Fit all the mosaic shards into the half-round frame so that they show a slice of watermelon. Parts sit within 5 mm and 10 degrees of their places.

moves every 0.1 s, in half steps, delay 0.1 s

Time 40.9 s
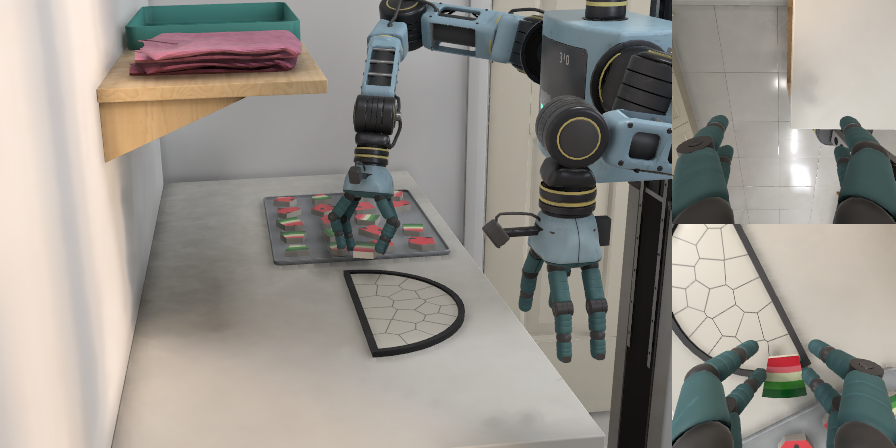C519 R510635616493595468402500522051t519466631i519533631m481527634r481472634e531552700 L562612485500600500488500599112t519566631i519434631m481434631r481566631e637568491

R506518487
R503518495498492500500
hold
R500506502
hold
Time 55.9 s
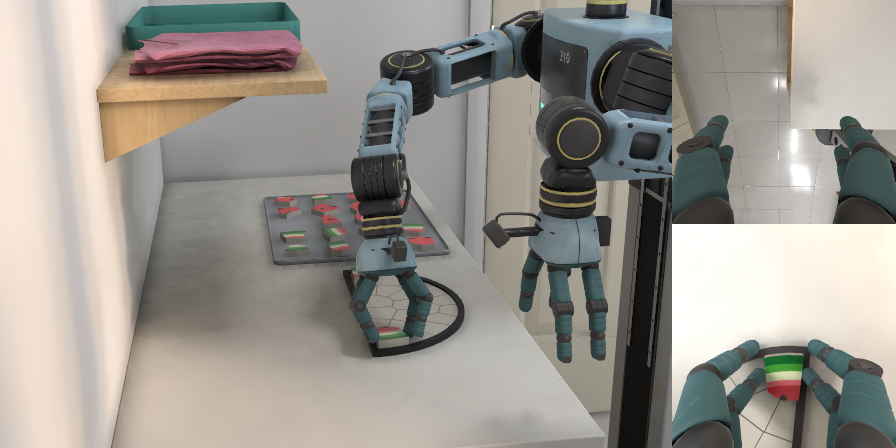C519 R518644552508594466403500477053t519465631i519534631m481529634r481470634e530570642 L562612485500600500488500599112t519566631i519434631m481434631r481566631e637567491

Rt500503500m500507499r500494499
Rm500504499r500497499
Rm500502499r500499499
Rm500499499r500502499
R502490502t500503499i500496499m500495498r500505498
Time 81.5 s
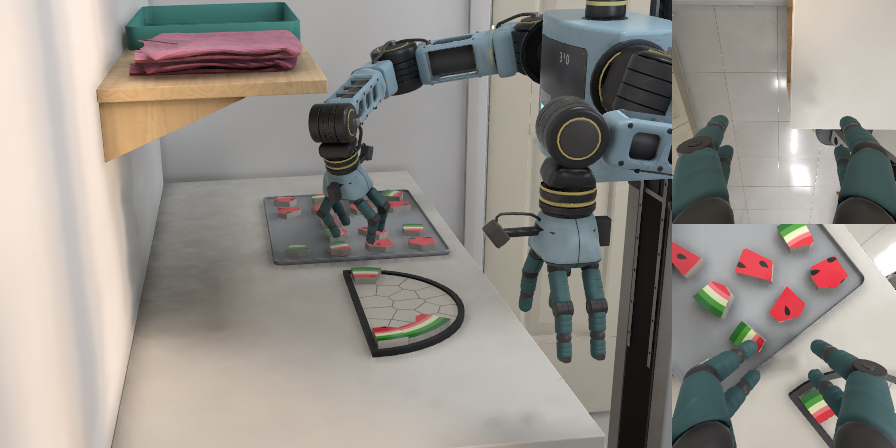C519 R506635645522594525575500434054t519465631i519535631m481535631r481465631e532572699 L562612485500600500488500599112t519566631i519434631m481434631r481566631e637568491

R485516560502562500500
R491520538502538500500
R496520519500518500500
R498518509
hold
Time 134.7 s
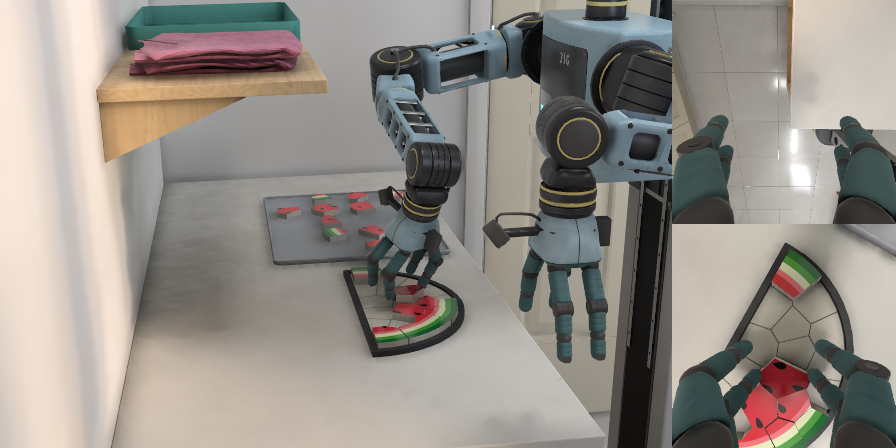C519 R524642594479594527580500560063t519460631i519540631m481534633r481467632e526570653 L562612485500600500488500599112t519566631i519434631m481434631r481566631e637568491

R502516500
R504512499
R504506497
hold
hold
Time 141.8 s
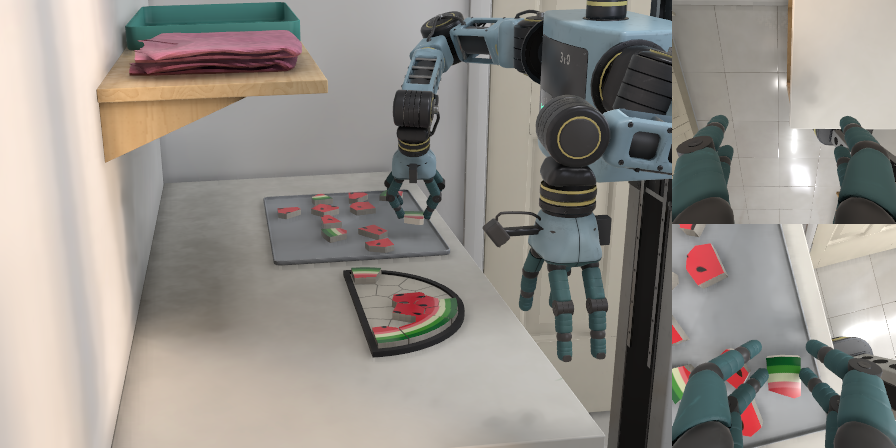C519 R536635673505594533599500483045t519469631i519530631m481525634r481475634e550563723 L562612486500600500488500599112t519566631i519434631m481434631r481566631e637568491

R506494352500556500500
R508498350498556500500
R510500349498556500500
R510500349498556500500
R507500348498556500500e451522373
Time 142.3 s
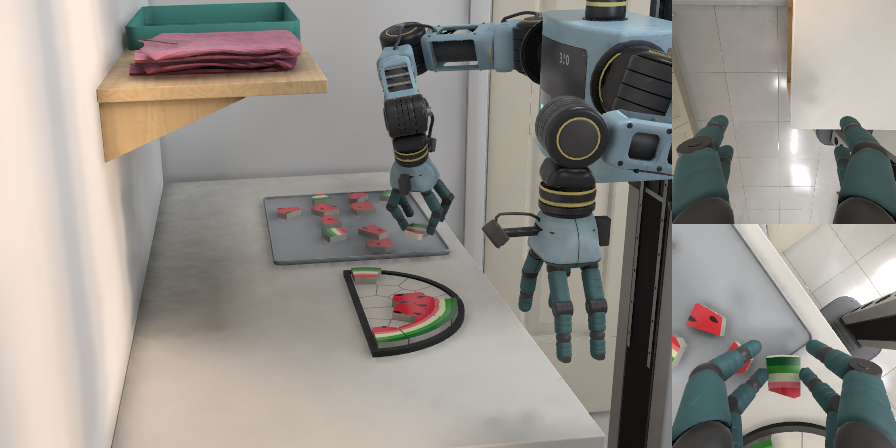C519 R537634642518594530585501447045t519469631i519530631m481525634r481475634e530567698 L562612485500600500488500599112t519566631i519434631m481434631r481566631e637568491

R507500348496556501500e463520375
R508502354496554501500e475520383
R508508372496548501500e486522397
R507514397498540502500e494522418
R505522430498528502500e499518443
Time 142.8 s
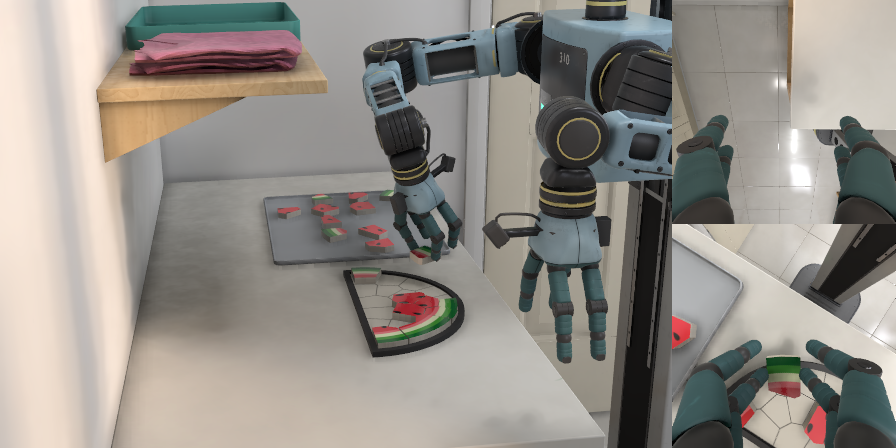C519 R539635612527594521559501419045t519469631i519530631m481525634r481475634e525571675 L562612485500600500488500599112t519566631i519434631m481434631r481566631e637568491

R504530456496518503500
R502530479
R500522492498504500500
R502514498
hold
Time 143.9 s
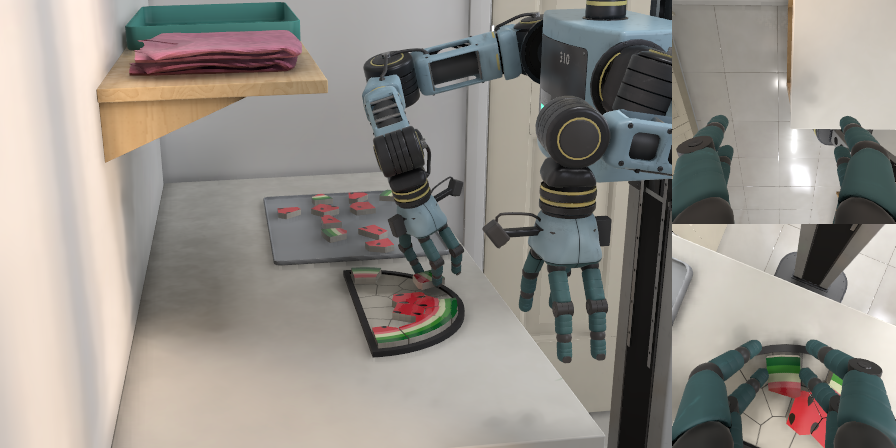C519 R539641604529594518550501414045t519469631i519530631m481525634r481475634e525574670 L562612485500600500488500599112t519566631i519434631m481434631r481566631e637568491

R502516500
R504518499500502500500
R506516499500504500500
R506512499
R506506499500504500500
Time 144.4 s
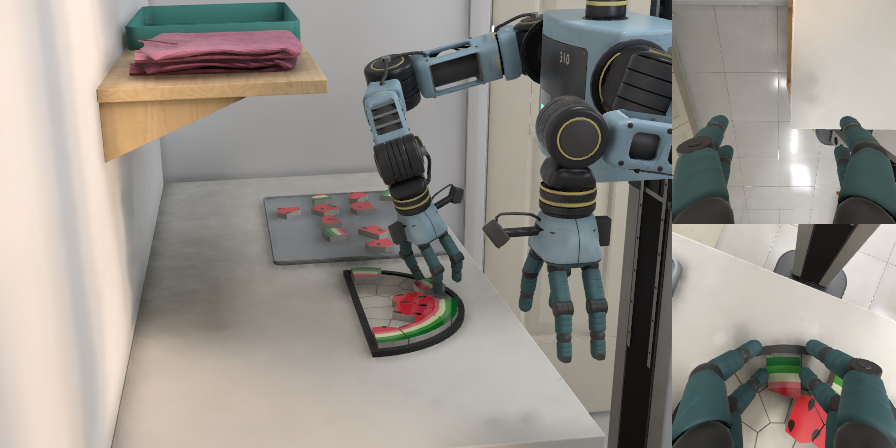C519 R540644603529594517548501413045t519469631i519530631m481525634r481475634e526576669 L562612485500600500488500599112t519566631i519434631m481434631r481566631e637568491

hold
R504500499
hold
hold
hold
Rm500489498r500511498
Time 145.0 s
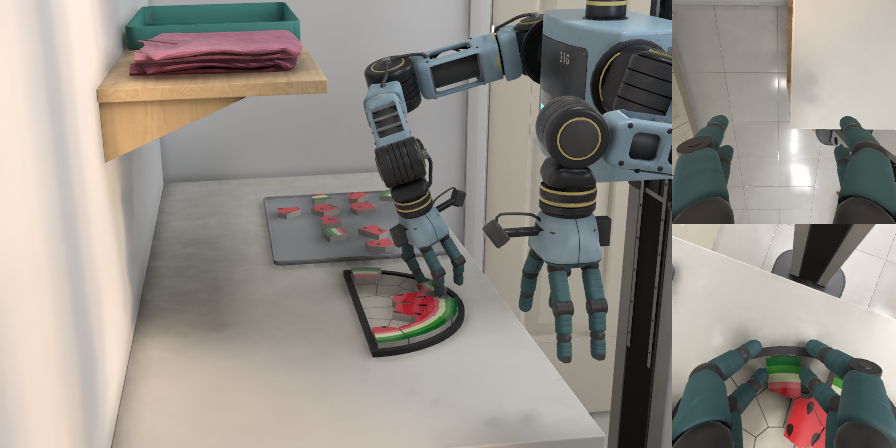C519 R540645603529594516547500412045t519469631i519531631m481525634r481474634e526576669 L562612485500600500488500599112t519566631i519434631m481434631r481566631e637568491

Rm500496499r500504499
Rt500499500i500501500m500501500r500499500
Rt500496500i500504500m500503500r500497500
Rm500505499r500496499
Rt500499500i500501500
Rt500502500i500498500m500505499r500495499
Rt500503500m500506498r500495498
R500490502t500499500i500502500m500507498r500494498
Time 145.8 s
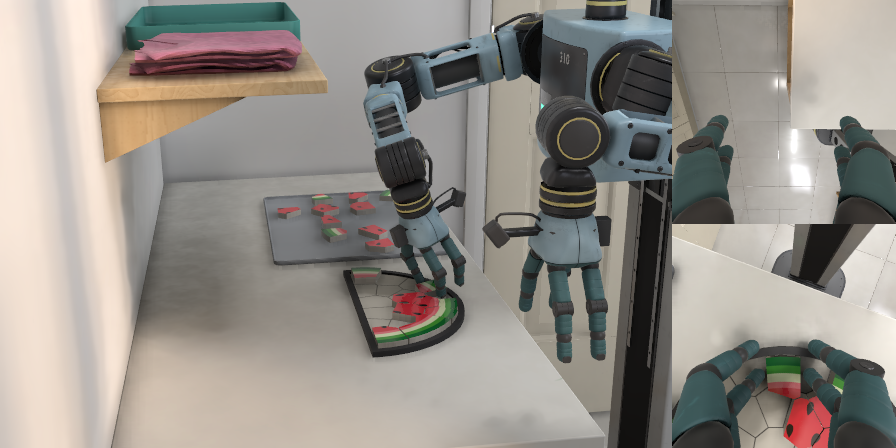C519 R540645603529594516547501412048t519468631i519532631m481532633r481468633e526576669 L562612485500600500488500599112t519566631i519434631m481434631r481566631e637568491

R500474502m500504498r500496498
R496458511500496500500r500498499
R487452529500488500500
R470458557500476500500m500499500r500501500
R452472587500462500500
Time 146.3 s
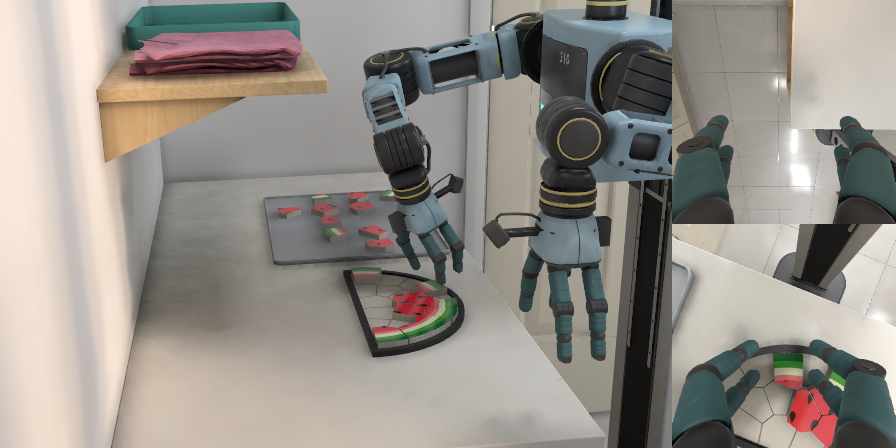C519 R539638605529594517551501414052t519466631i519534631m481535631r481465631e525574670 L562612485500600500488500599112t519566631i519434631m481434631r481566631e637568491

R439484608500452500500
R433492619502446500500
R432496623502444500500
R431498625502444500500
R431500625502444500500
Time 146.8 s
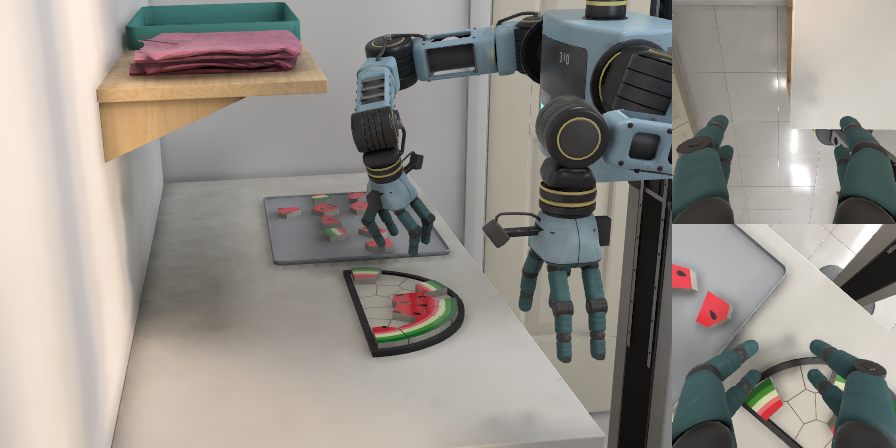C519 R524635630520594526580500439052t519466631i519534631m481535631r481465631e527567689 L562612485500600500488500599112t519566631i519434631m481434631r481566631e637568491

R431500625502444500500
R431500625502442500500
R431500627502442500500
R431500627502444502500
R431500627502444502500
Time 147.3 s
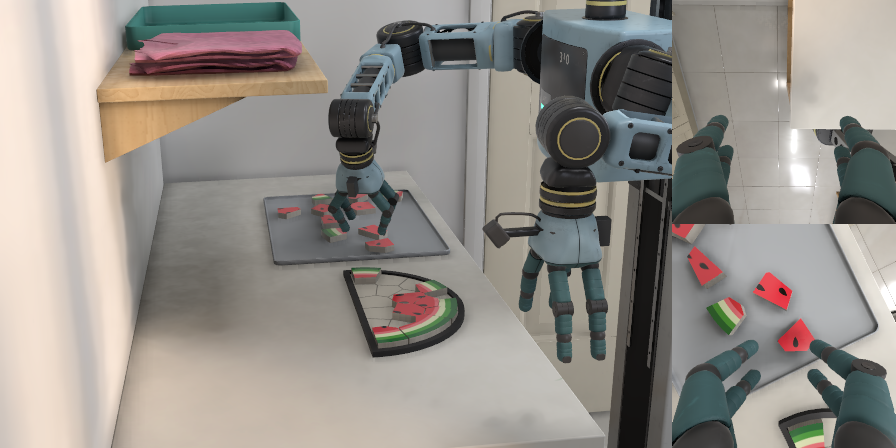C519 R510635654510594532596499472052t519466631i519534631m481534631r481465631e532564703 L562612485500600500488500599112t519566631i519434631m481434631r481566631e637568491

R437502616502448502500
R446506600502454500500
R460510575502466502500
R473516550500478502500
R485518529500488502500
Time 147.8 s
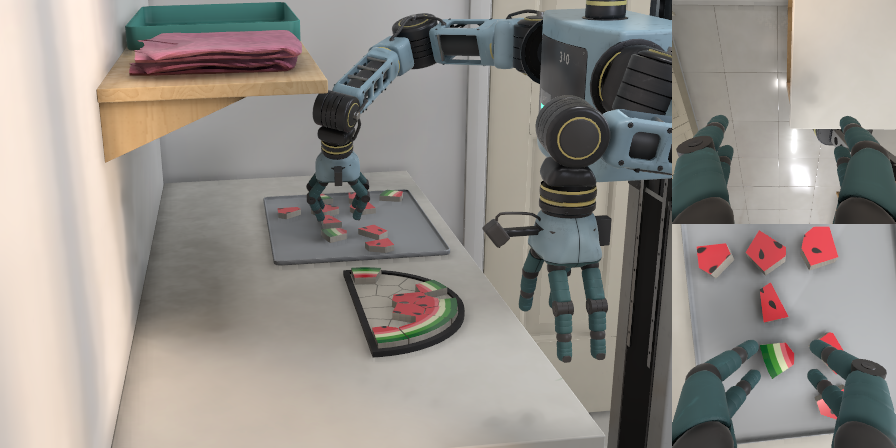C519 R498636675499594534600500504052t519466631i519534631m481534631r481465631e541562715 L562612485500600500488500599112t519566631i519434631m481434631r481566631e637568491

R495518515e500500500
R499514506
hold
hold
hold
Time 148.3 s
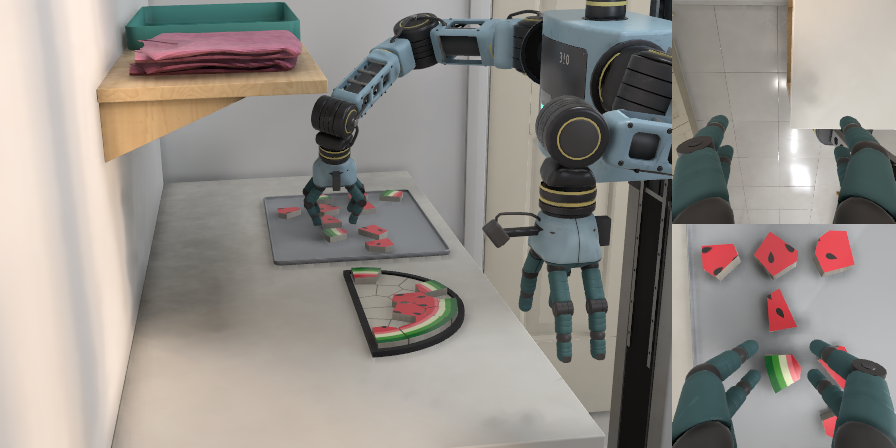C519 R497640677497594534600500508052t519466631i519535631m481534631r481465631e542562716 L562612485500600500488500599112t519566631i519434631m481434631r481566631e637568491

R500512502500498500500
R500522502
R500530502
R502528502
R502520502
R502512502
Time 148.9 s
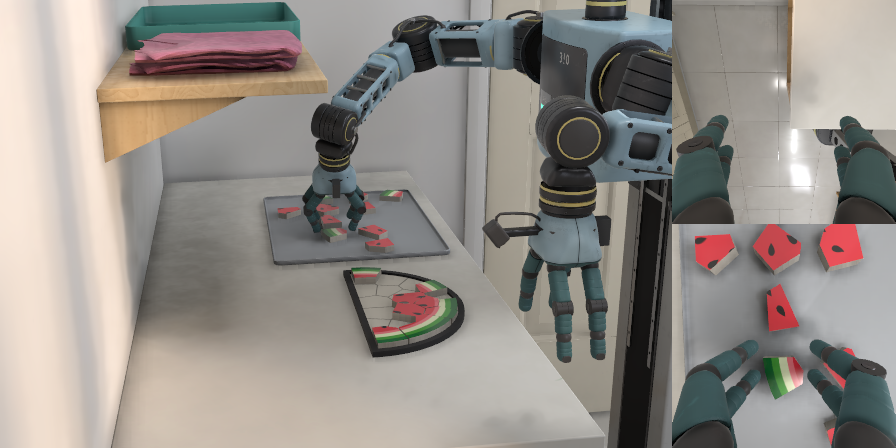C519 R497644677497594534600500509052t519466631i519535631m481534631r481465631e541564715 L562612485500600500488500599112t519566631i519434631m481434631r481566631e637568491

hold
hold
hold
Rm500492500r500508500
Rm500487500r500513500
Rm500487500r500513500
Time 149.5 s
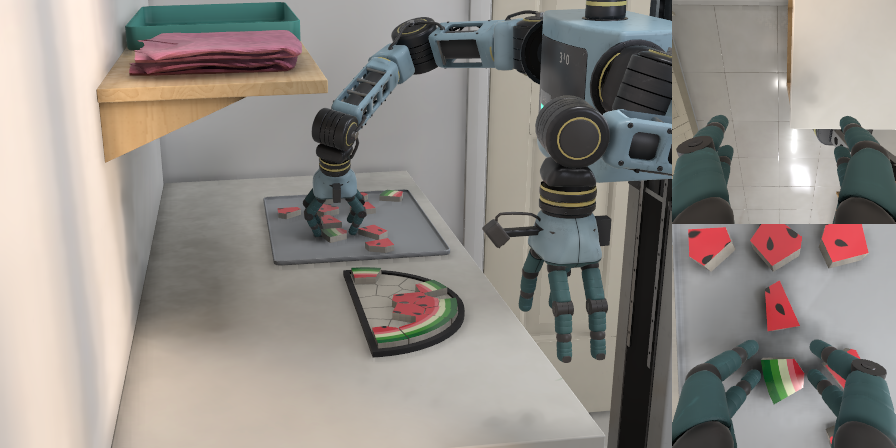C519 R497645677497594534600500509052t519466631i519535631m481532631r481468631e541564715 L562612485500600500488500599112t519566631i519434631m481434631r481566631e637568491

Rm500487500r500513500
Rm500486499r500514499
hold
Rm500486498
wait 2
R500482502
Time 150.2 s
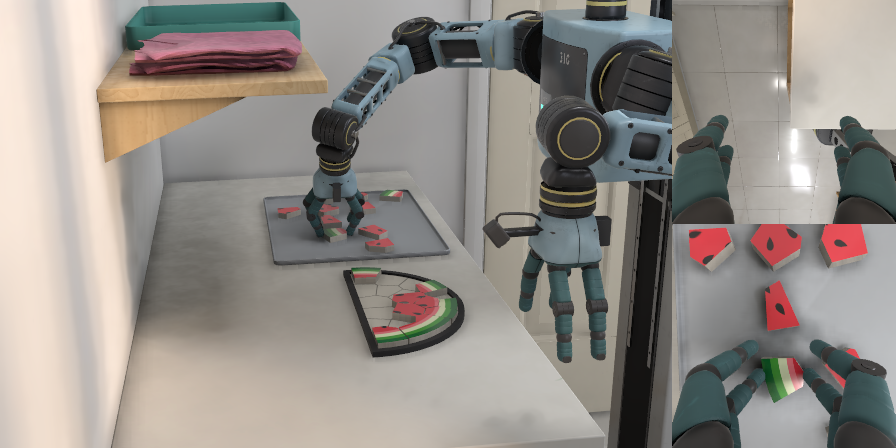C519 R497645677497594534600500509052t519466631i519535631m481528633r481471633e541564715 L562612485500600500488500599112t519566631i519434631m481434631r481566631e637568491

R502464500500496500500
R508446486500480500500
R519442472500458500500
R532454447500424500500
R543470428500394500500e506482509
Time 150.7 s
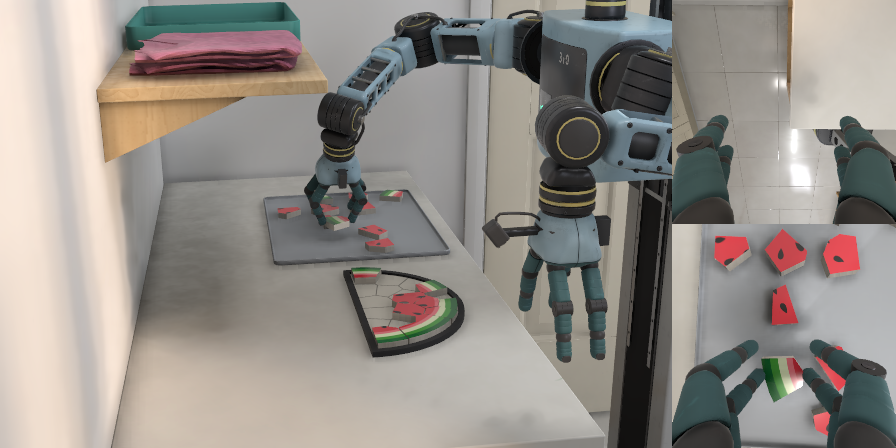C519 R499636673490594533596500529052t519466631i519535631m481528634r481471633e543561717 L562612485500600500488500599112t519566631i519434631m481434631r481566631e637568491

R549484417500376500500e507486507
R551494415500368500500e508490509
R550498413500366500500e507494507
R552500412500364498500e507494507
R550500413500364498500e508494509
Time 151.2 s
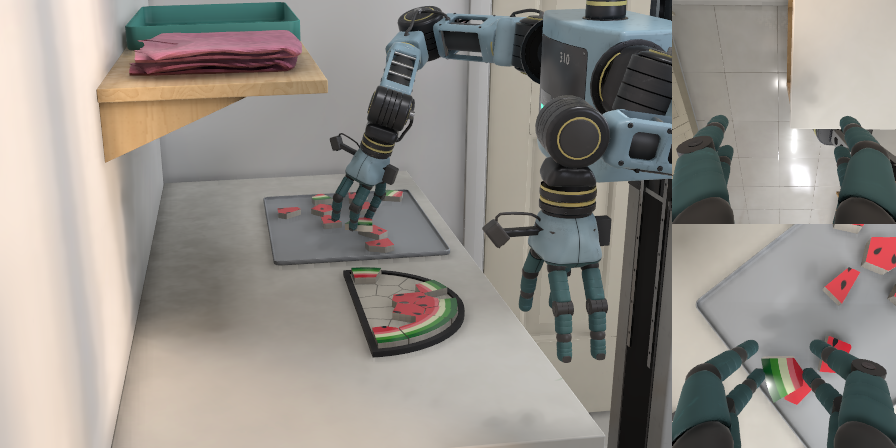C519 R507634657469594515542500591052t519466631i519535631m481528634r481471633e544559718 L562612485500600500488500599112t519566631i519434631m481434631r481566631e637568491

R548500413498364498500e508494509
R546500414498364498500e502496502
R546498414498364498500e495488495
R544500414498364498500
R544500412498364498500
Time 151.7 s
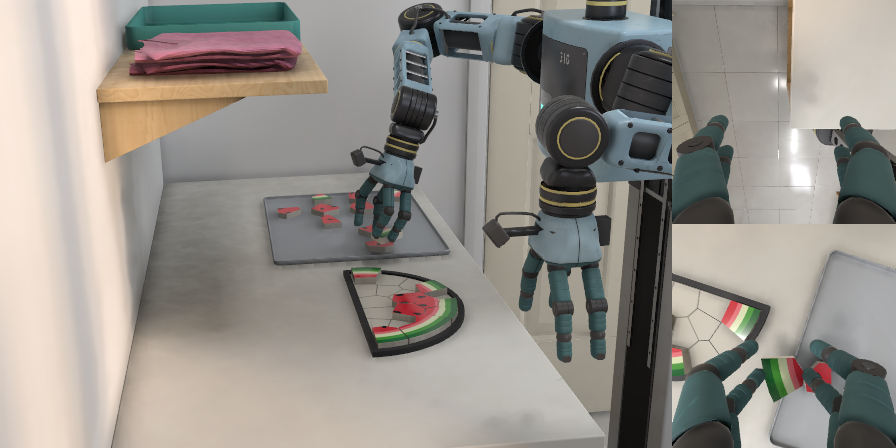C519 R518634636473594481440499580052t519466631i519535631m481528634r481471633e543557718 L562612485500600500488500599112t519566631i519434631m481434631r481566631e637568491

R542500410498364498500
R541498408498364498500
R539498409498364500500e447484425
R537500409496368499500
R533504418496384499500
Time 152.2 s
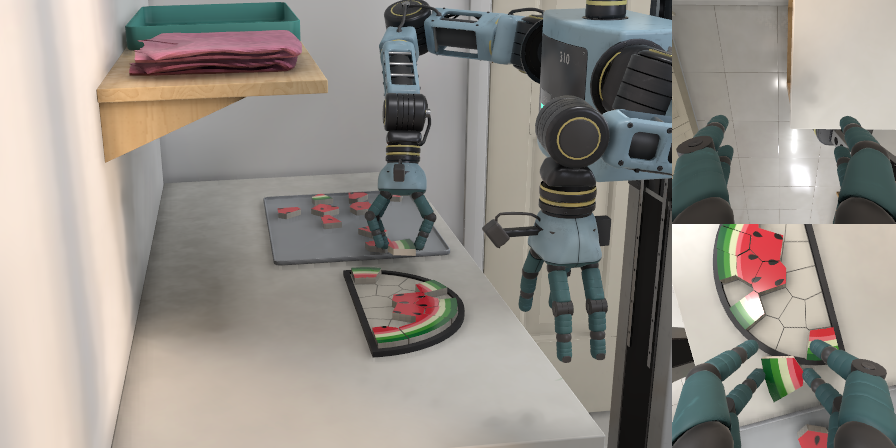C519 R527634618498595468400499503052t519466631i519535631m481528634r481471633e536555709 L562612485500600500488500599112t519566631i519434631m481434631r481566631e637568491

R530512433498406498500
R522520455498434498500
R515528473498458500500
R508528486498478500500
R503522495
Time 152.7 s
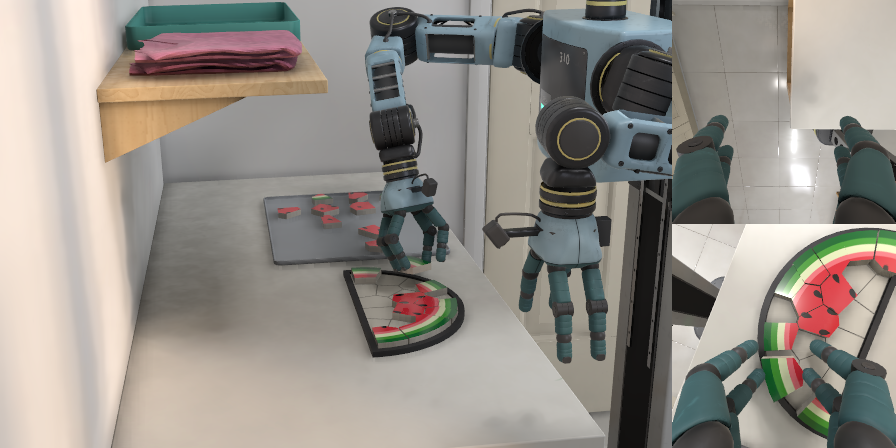C519 R532638607517594471414500449052t519466631i519535631m481528634r481471633e528557694 L562612485500600500488500599112t519566631i519434631m481434631r481566631e637568491

hold
R500506502
hold
hold
hold
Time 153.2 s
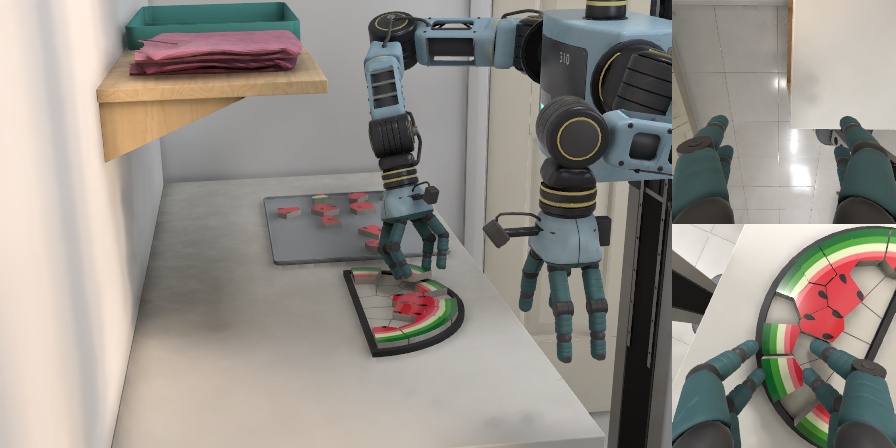C519 R532641606518594471415500447052t519466631i519535631m481528634r481471633e528559693 L562612485500600500488500599112t519566631i519434631m481434631r481566631e637568491

R500502502
R500504502
R500510502
R502514502
R504516501500502500500
R506512501
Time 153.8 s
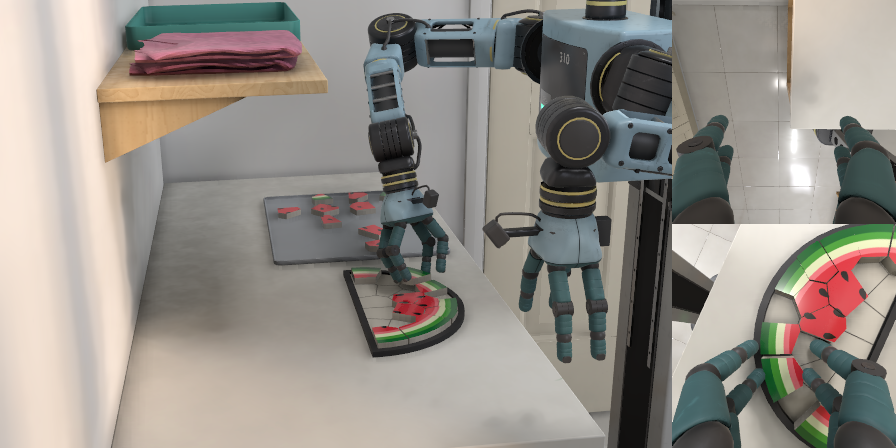C519 R532643606518594471415500447052t519466631i519535631m481528634r481471633e527561692 L562612485500600500488500599112t519566631i519434631m481434631r481566631e637568491

hold
R506502501
hold
hold
hold
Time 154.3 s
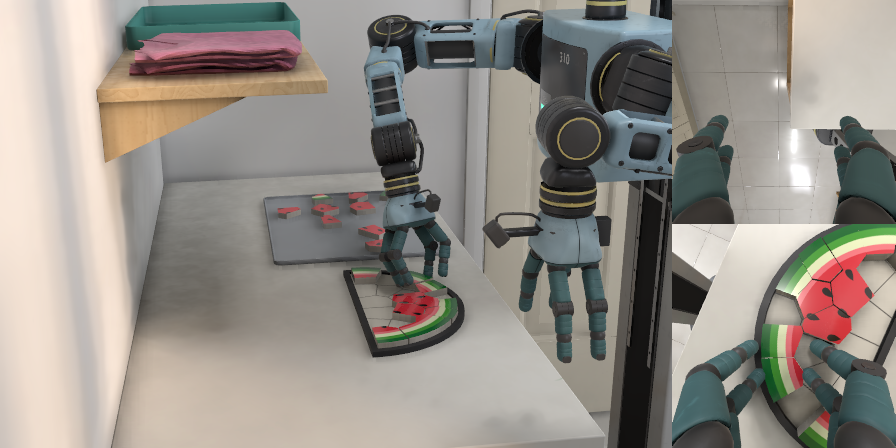C519 R532644606517594471415500448052t519466631i519535631m481528634r481471633e527561692 L562612485500600500488500599112t519566631i519434631m481434631r481566631e637568491

Rm500490498r500510498
Rm500497500r500504500
Rt500499500i500501500m500501500r500499500
Rt500496500i500504500m500503500r500497500
Rt500497500i500503500m500504499r500496499
Rt500501500i500499500
Rt500502500m500508499r500493499
Rm500505499r500496499
Rm500502499r500498499
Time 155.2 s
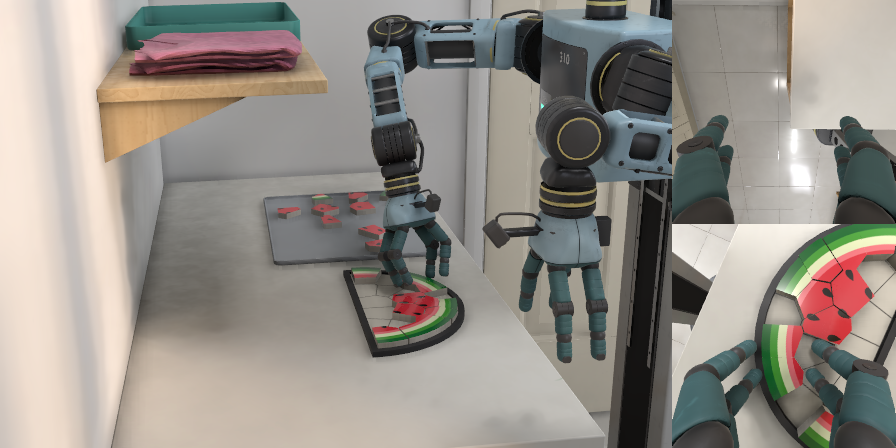C519 R533644606517594471415500448055t519465631i519536631m481534633r481466633e527561692 L562612485500600500488500599112t519566631i519434631m481434631r481566631e637568491

Rm500499499r500501499
Rm500498499
hold
Rr500501499
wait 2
R502482502t500503499i500496500m500496499r500504499
R501466504500502500500t500506499i500491499m500490498r500509499
R494456522500516500500t500503500i500496500m500496499r500504500
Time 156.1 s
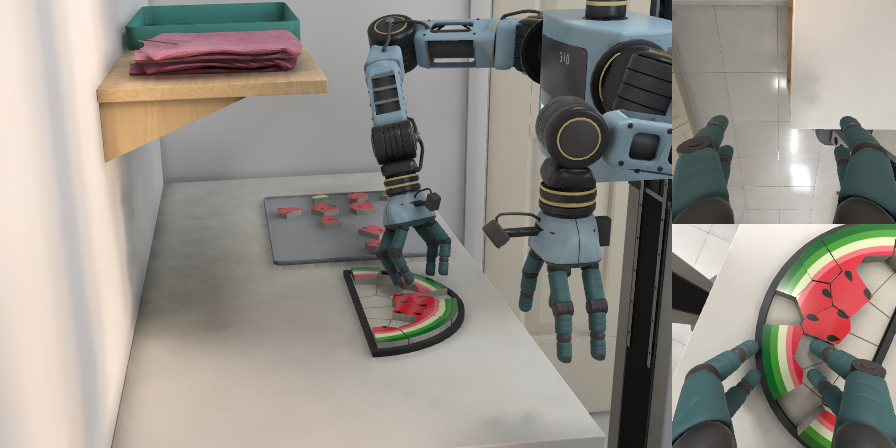C519 R533642606517594471414500448048t519468631i519532631m481532631r481468630e528560692 L562612485500600500488500599112t519566631i519434631m481434631r481566631e637568491

R485458548500534500500t500499500i500502500m500502500r500498500e525468556
R470468585500560500500i500504501r500496501e546470591 Le502496500
R459480616500582500500
R451488634500596500500
R450496642500602500500r500499500
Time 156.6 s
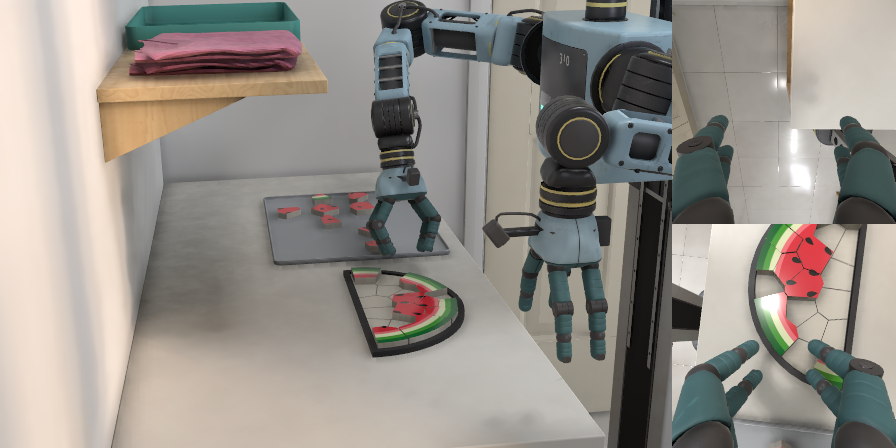C519 R527636620506594467402500482050t519467631i519533631m481533631r481467631e534555706 L562612485500600500488500599112t519566631i519434631m481434631r481566631e637568491

R450500642500604500500
R448500642500606500500
R448502642502606500500
R448502642502606500500
R446502643502606500500
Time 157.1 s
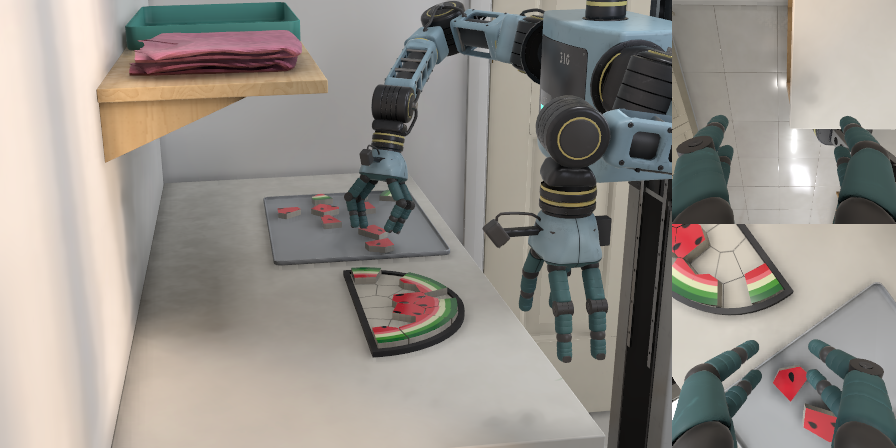C519 R515635649482594471416500554050t519467631i519533631m481533631r481467631e557558728 L562612485500600500488500599112t519566631i519434631m481434631r481566631e637568491

R446500643502606500500
R444500643502606500500
R444500641502606502500
R442500642502608502500
R442500642502608502500
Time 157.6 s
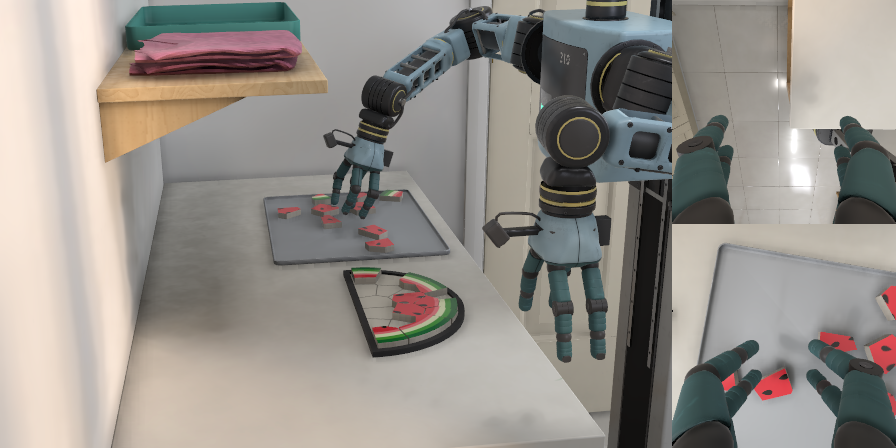C519 R502635682466594493484501599050t519467631i519533631m481533631r481467631e574561736 L562612485500600500488500599112t519566631i519434631m481434631r481566631e637568491

R442500642502608500500
R443500639504604499500
R450504622504590499500
R458508598504574501500
R473514568502552502500
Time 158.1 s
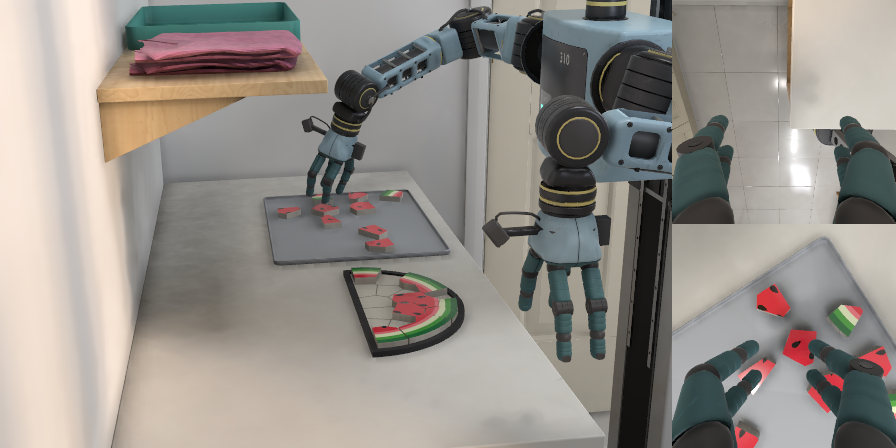C519 R491636707470594515547501588050t519467631i519533631m481533631r481467631e572561735 L562612486500600500488500599112t519566631i519434631m481434631r481566631e637568491

R482518544502532502500
R492518524502516502500
R498516509
R500510502
hold
